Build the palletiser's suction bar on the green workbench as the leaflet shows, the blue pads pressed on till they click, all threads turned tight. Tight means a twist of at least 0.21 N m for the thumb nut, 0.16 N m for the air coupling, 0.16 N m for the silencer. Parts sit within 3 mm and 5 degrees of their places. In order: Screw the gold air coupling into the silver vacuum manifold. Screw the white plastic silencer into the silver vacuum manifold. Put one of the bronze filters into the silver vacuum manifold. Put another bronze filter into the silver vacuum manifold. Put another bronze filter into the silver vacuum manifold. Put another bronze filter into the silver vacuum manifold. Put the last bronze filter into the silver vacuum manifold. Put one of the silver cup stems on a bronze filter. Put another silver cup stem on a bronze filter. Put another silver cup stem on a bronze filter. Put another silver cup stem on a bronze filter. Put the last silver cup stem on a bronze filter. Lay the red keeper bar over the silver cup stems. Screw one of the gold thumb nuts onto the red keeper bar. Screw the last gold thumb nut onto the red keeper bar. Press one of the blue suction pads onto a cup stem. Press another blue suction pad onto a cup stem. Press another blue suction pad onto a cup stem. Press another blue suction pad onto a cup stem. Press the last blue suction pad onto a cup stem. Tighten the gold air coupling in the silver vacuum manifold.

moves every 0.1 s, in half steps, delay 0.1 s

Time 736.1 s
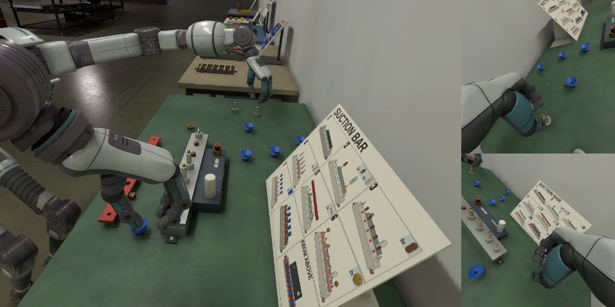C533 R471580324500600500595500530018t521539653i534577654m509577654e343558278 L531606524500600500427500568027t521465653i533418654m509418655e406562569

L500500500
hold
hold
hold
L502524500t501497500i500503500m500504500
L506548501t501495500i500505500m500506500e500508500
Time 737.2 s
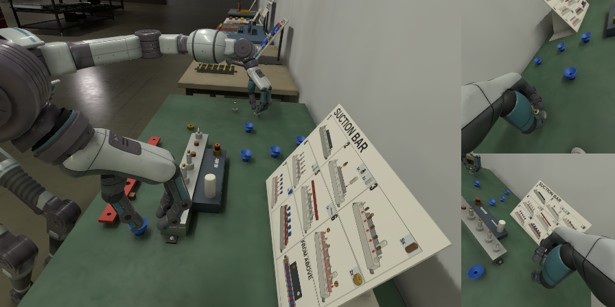C533 R470580324500600500595500530018t521539653i534577654m509577654e343558278 L532617525500600500427500568011t522459653i534427655m510428655e407565569

Lt500497500i500505500m500506500
Lt500496500i500505500m500506499
L500502500t499501500i500505500m499501499
Lt500497499i500501499m499502499
Lt500493497i499502498m499503498
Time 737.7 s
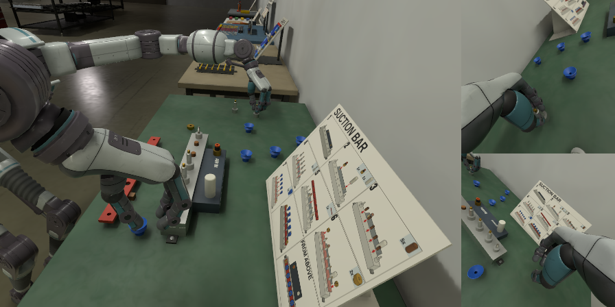C533 R470580324500600500595500530018t521539653i534577654m509577654e343558278 L532617525500600500427500568005t521458653i534432655m509433654e407565569

Lt501490497i499502498m500504498
Lt501492498m500503499
Li499505499
hold
L498498498
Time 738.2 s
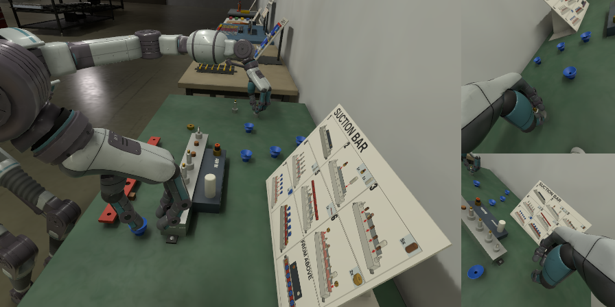C533 R470580324500600500595500530018t521539653i534577654m509577654e343558278 L532617525500600500427500568002t522455653i534431655m509434654e407565569

L495490491
L489480482
L480472464
L469470446
L458470426e483486513
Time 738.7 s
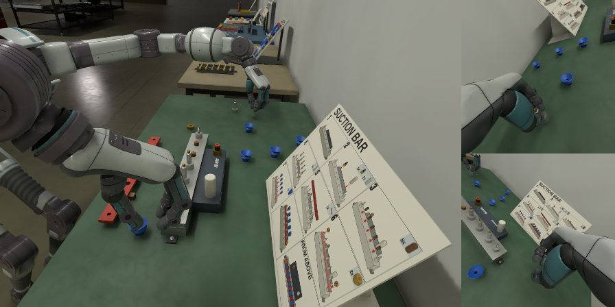C533 R471580324500600500595500530018t521539653i534577654m509577654e343558278 L528612517500600500427500568002t522456653i534431655m509434654e405564571

L452472414t501493498i499505498e488484510
L449474410t501491498i499506498m500503499e493484507
L447478407t501490497m500504498
L447478407
L447480407t501489497i498507497m499505498
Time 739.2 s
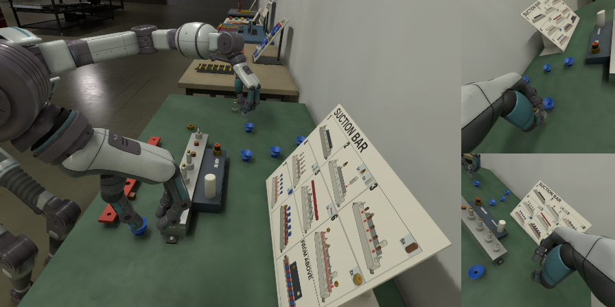C533 R470580324500600500595500530018t521539653i534577654m509577654e343558278 L514606494500600500427500568002t522455653i534431655m509435654e402561573

L448482406t501490497i498508497e506486491
L448482406e510482488
L448482406e513484486
L445488407e518486481
L448486406m500501499
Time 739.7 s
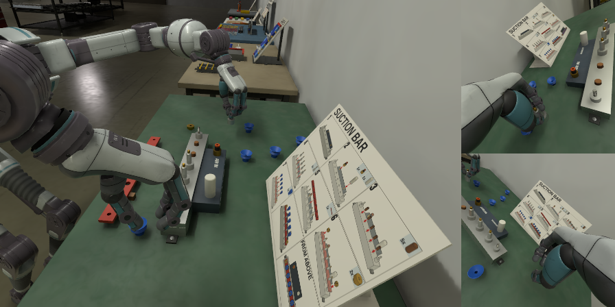C533 R470580324500600500595500530018t521539653i534577654m509577654e343558278 L500601468500600500427500568000t521454652i534431655m508437653e405557569

L448488406
L448488406
L448492406e529480464
L446494405e529476462
L448494406e532478457
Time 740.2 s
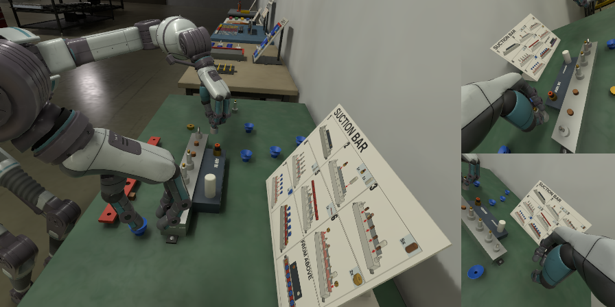C533 R471580324500600500595500530018t521539653i534577654m509577654e343558278 L486599443500600500427500568000t521454652i534431655m508437653e412552561

L450498412e532486457
L453504421e530488457
L463508435e525488462
L472510448t502490497i498509497m501501500
L481512468
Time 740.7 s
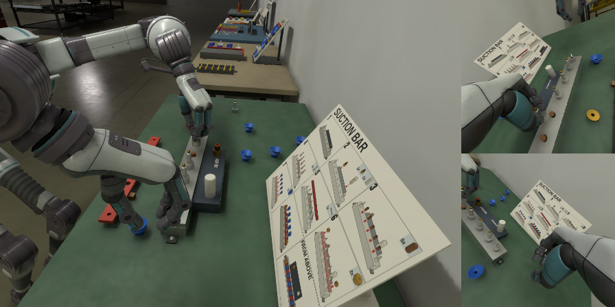C533 R471580324500600500595500530018t521539653i534577654m509577654e343558278 L475599424500600500427499568000t521454652i534431655m508437653e420549550

L489514484t502494498i498508497m501499501
L497508493
hold
hold
hold
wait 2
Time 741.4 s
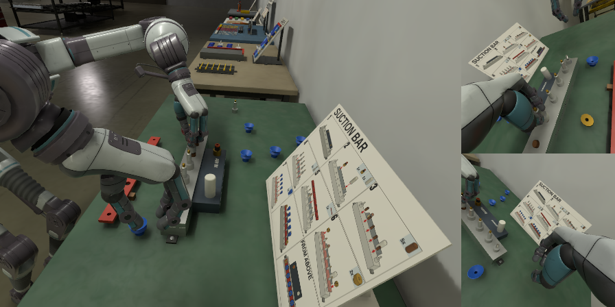C533 R470580324500600500595500530018t521539653i534577654m509577654e343558278 L474601421499600500427500568000t521455652i534431655m509437654e421549549

L500498502
hold
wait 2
L504502503495500495500
L505504507489500492500
L503504509491500492500
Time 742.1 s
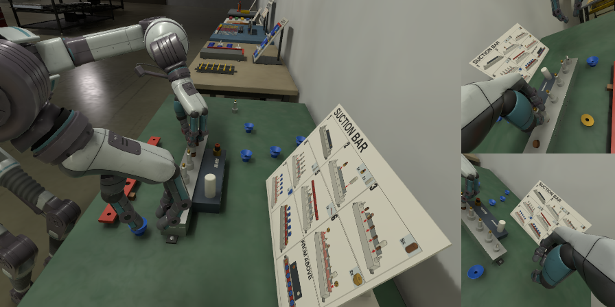C533 R471581324500600500595500530018t521539653i534577654m509577654e343558278 L474601422502600498427503568000t521455652i534431655m509437654e419551552

L499506504
L498508498
L500510498
L500512500
L500512500
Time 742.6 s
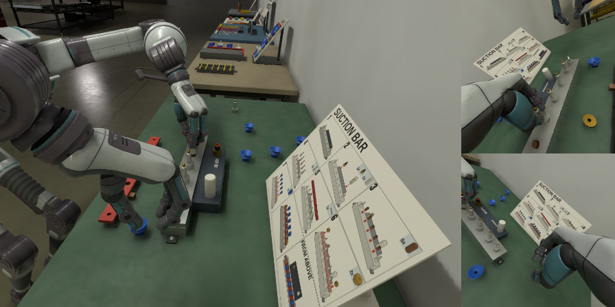C533 R471581324500600500595500530018t521539653i534577654m509577654e343558278 L474603422504600495427506568000t521455652i534431655m509437654e419553553

L500512500
L500510500
Lt503493499i498507498
hold
hold
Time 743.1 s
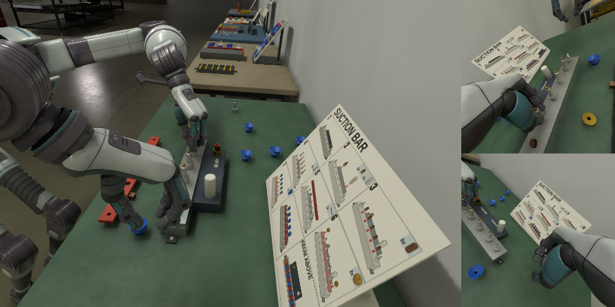C533 R471580324500600500595500530018t521539653i534577654m509577654e343558278 L474606422504600495427507568001t522455653i534431655m509436654e419554553

hold
Lt502495498i498506497
L500498500t500498499i499502499
L500496500t500501500i500499500
Lm500499500
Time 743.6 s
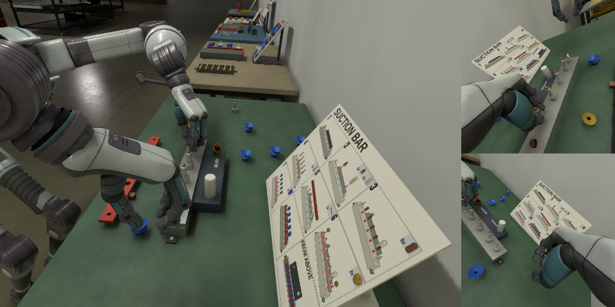C533 R471580324500600500595500530018t521539653i534577654m509577654e343558278 L474605422504600495427507568002t522455653i534429655m509436654e419553553

L500498500t500501500m500498500
Lt500501500i500499500
Lt500503500i500498500m500495500
Lt500507500i500493499m500489500
Lt500507500i499493499m500486500
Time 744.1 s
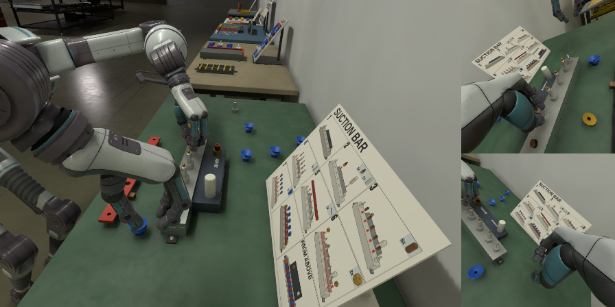C533 R471580324500600500595500530018t521539653i534577654m509577654e343558278 L474605422504600495427507568009t522459653i535426655m509431654e419553553

Lt500505500i499496499m500491500
L500498500t500501500i499500500m500497501
L500486500500498500500t500503500i500498500m500497501e498486498
L500470500500496500500t500504500i500496500m500496500
L500448502502494500500t500503500m500496500
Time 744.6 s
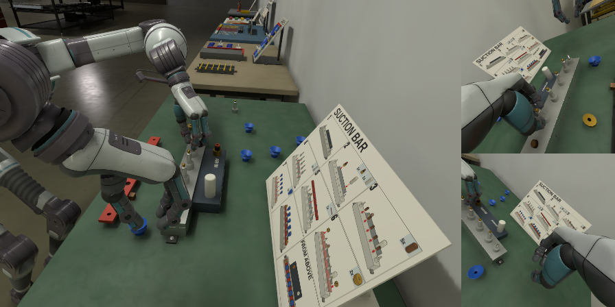C533 R471581324500600500595500530018t521539653i534577654m509577654e343559278 L474602422504600495426506567024t522465653i534420654m509420654e418551553

L503434509502494502500i500498500
L511442541502494502500e482484519
L521458575502494502500e466492543
L527476598500492502500e455508559
L531488603500492500500e456516555
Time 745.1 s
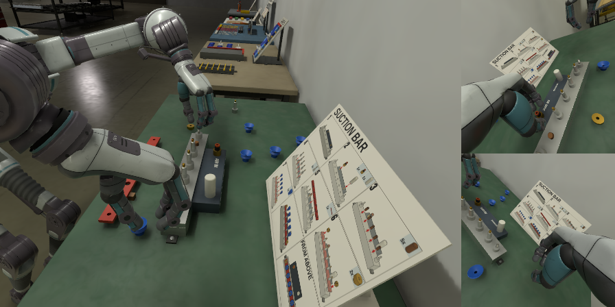C533 R470580324500600500595500530018t521539653i534577654m509577654e343558278 L478589436503600496422505563027t522466653i534418654m509418654e412549560

L531496603502492500500e454516555
L531500601502492502500
L529504601502494502500
L529506603502494500500
L531506603502492500500e456518541
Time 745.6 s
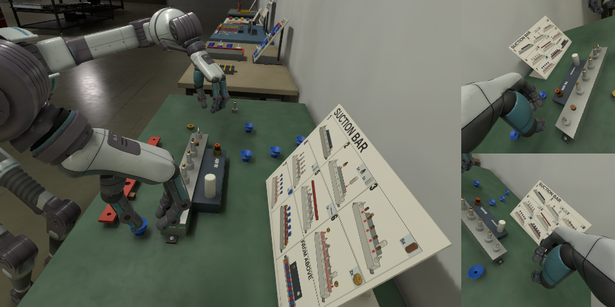C533 R470580324500600500595500530018t521539653i534577654m509577654e343558278 L486590463503600497418504558027t522466653i534418654m509418654e400555574

L529508602502492502500e459514536
L529510601502492502500e462514532
L529512601502492500500
L529514601502492500500
L529516601502494500500
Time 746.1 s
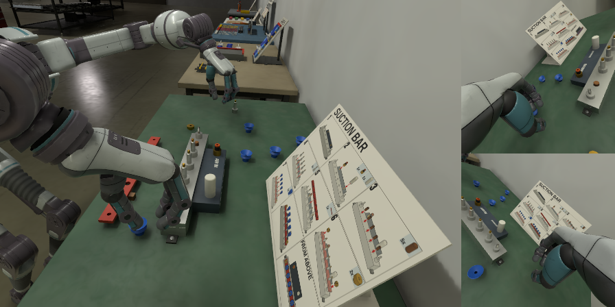C533 R470580324500600500595500530018t521539653i534577654m509577654e343558278 L494592490502600498414503551027t522466653i534418654m509418654e390559582

L529518601502494500500
L529520601502492500500
L529520601502492502500
L529522599502492502500e478508512
L527526592502492500500e480504509
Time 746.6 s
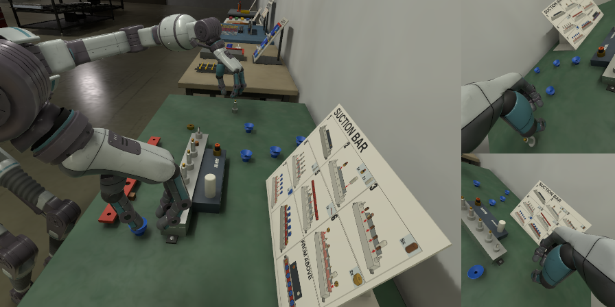C533 R470580324500600500595500530018t521539653i534577654m509577654e343558278 L502598517500600499411501546027t522466653i534418654m509418654e383564587

L524526581502492500500
L519526566502492500500
L516524549502494500500
L509520530502494500500
L505516515
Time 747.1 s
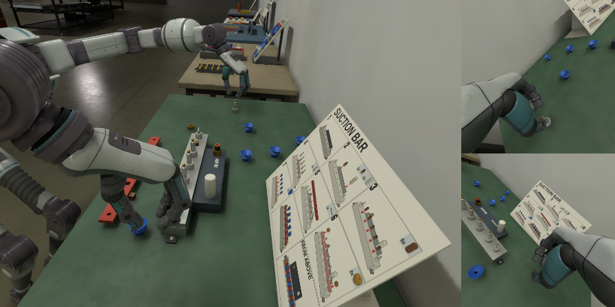C533 R471580324500600500595500530018t521539653i534577654m509577654e343558278 L506604533499600499408500540027t522466653i534418654m509418654e381565589

L501508504
hold
L500500500
L500500500500498500500
hold
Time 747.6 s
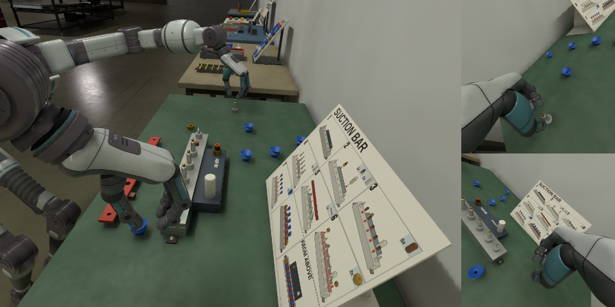C533 R470580324500600500595500530018t521539653i534577654m509577654e343558278 L506605534499600500408500539027t522466653i534418654m509418654e380565589

hold
L502526498t500498500i500501500m500502500
L505548497t500495500i500504500m500505500
L504554499
L502540500t500496500i500504500m500505500
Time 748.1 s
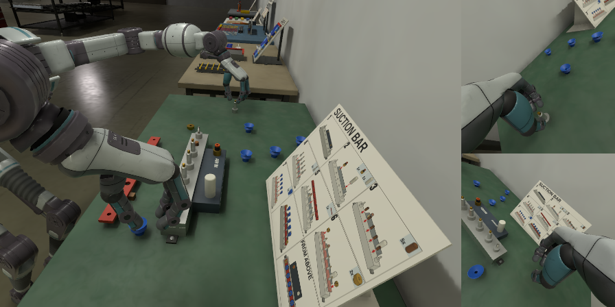C533 R471580324500600500595500530018t521539653i534577654m509577654e343558278 L507613533499600500408499539020t522462653i534421654m509422654e380567589

L500526500t500497500i500505500m500505500
L500514500t500497500m500505500
L500508500t499497500i500505500m500505500
Lt499497500i500505500m500505500
L500502500t500496500i500505500m500505500
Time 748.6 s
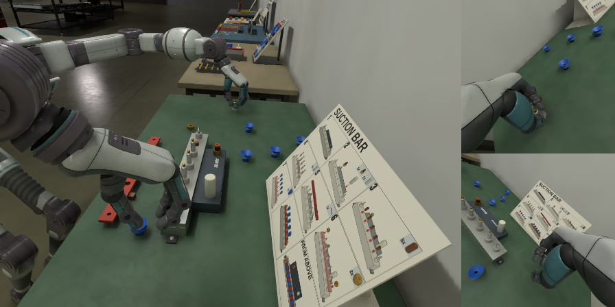C533 R470580324500600500595500530018t521539653i534577654m509577654e343558278 L507617534499600500408500539009t521458653i534428655m509429655e380567589

L500502500t500496500i500505500m500505500
Lt500501500i500505500m500500499
Lt500499500i500502500m500501499
Lt500495499i499502499m500503499
Lt501490497i499502498m499505498
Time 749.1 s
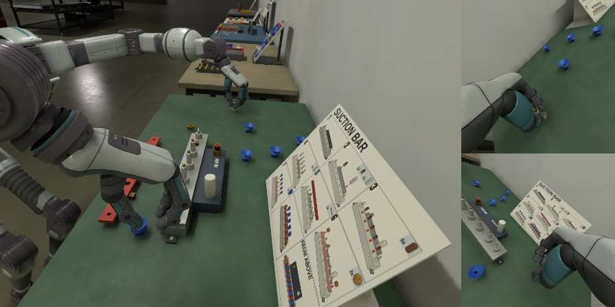C533 R470580324500600500595500530018t521539653i534577654m509577654e343558278 L507617533499600500408500539005t521457653i534432655m509432654e380567589

hold
Lt501491497i499504498m499505498
L498498500m500504499
L497488493500502500500
L495476483i499506498m500503499
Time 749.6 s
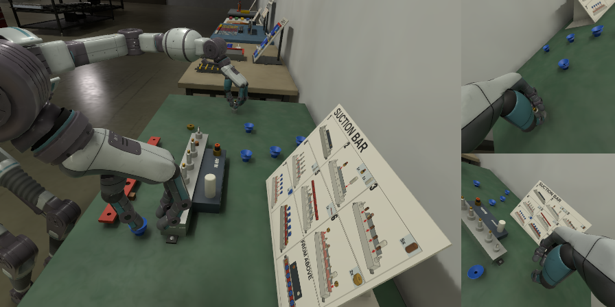C533 R471580324500600500595500530018t521539653i534577654m509577654e343558278 L507616533499600500408500539002t522455653i534431654m509434654e380567589

L488464463500502500500
L481456444500504500500
L475452424e511484494
Re498496498 L469452409500504500500e516480491
L466452403500506500500
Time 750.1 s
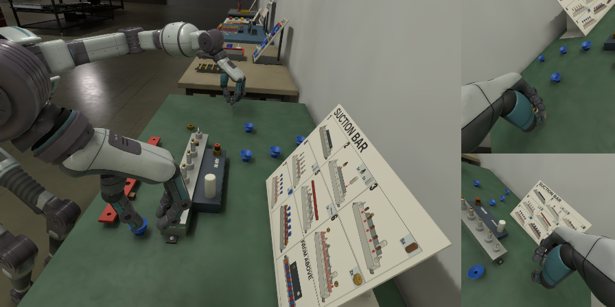C533 R471580324501600500595499530018t521539653i534577654m509577654e343557278 L501605517500600500409500542002t522455653i534431654m509434654e383564588

L466456403t500491498
R502496500500500500500 L467458401500504500500t500490497i498506498m500504498
L465462398500506500500t500489497i498507498
R500500500 L465466398e535476474
L467468397500504502500e540472468
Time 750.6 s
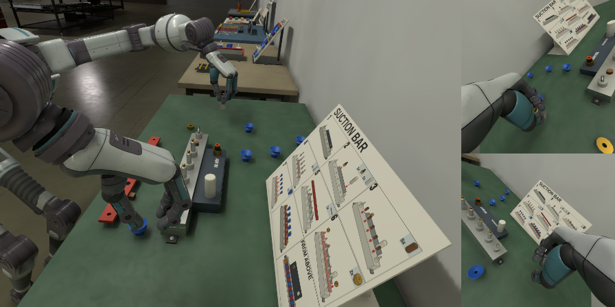C533 R471580324500600500595500530018t521539653i534577654m509577654e343557278 L492595490500600500411500546001t521454653i534432655m509434654e390560582

L465472396500504500500e540472466
L463476396500506500500e541474464
L463480396e541472463
L463486396498504502500e544474457
L466494394498504500500e544476455
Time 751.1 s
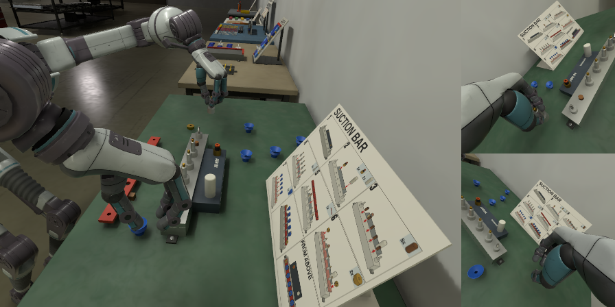C533 R471580324500600500595500530018t521539653i534577654m509577654e343557278 L483589463500600500413500549001t521454653i534432655m509434654e401552572

L466504394500506500500e547478449
L468520405e542486455
L471534420498504500500e536494460
L481546444498504500500
L489548468498506500500
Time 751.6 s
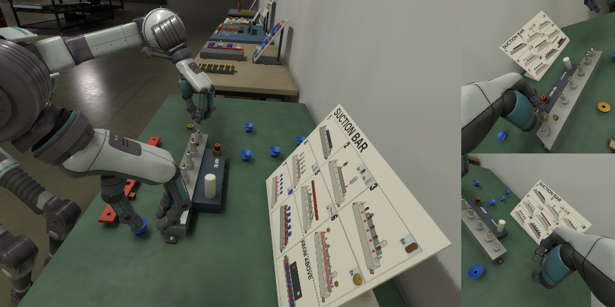C533 R471581324500600500595500530018t521539653i534577654m509577654e343557278 L475595440500600500415500552001t521454653i534432655m509434654e412549561

L494538487
L499526496t500493498i498505498m500502499
L500512500500502500500
hold
Li499506498
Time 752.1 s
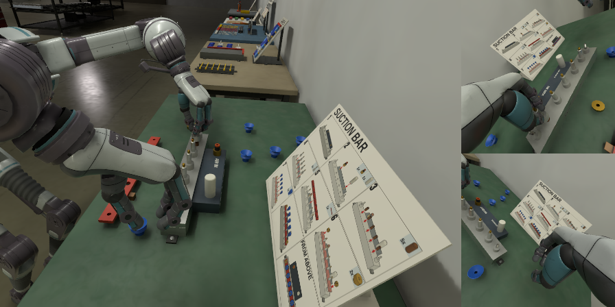C533 R471580324500600500595500530018t521539653i534577654m509577654e343557278 L474601438500600500416500555002t521455653i533431655m509434654e413552560

hold
hold
L502502500498500498500
L502502500497500495500
L502506502
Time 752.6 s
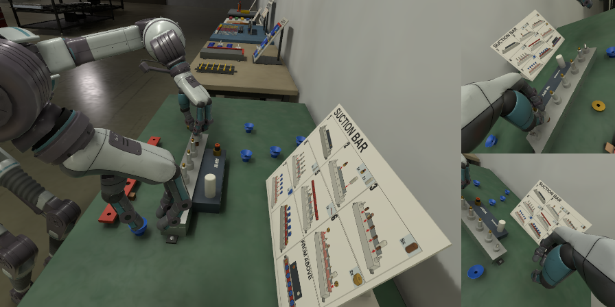C533 R471581324500600500595500530018t521539653i534577654m509577654e343557278 L475601438501600499416502555002t521455653i534431655m509434654e412552561

L500508502
L500510500498500500500
L500510500
L500510500
L500512500
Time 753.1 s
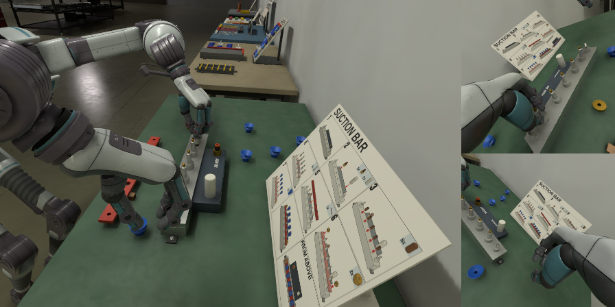C533 R471580324500600500595500530018t521539653i534577654m509577654e343557278 L475604438502600498416503555002t521455653i534431655m509434654e412554562

L500512500
L500510500
L500506500
hold
hold
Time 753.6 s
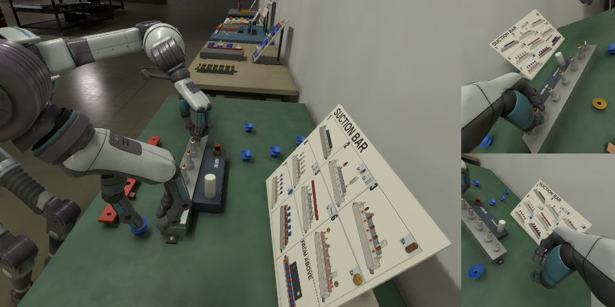C533 R471580324500600500595500530018t521539653i534577654m509577654e343557278 L475606438502600498416503555002t521455653i534431655m509434654e412555562

hold
L500498500t500496499i499503499m500501500
Lt500499500i500501500m500501500
L500496500t500501500i500499500m500499500
hold
Lt500501500i500499500m500498500
Lt500501500i500499500m500498500
